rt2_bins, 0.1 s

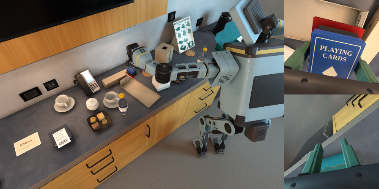R 444 -251 179, -1 0 -100, 0 100 0, 36. L 346 733 167, 0 1 -100, 80 60 1, 79. Base. Camera -656 841 1082, 64 -11 -76, -17 -99 0

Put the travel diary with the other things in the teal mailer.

0 128 128 128 128 128 128 172 129 119 144 128 128 134 97 128 128 128
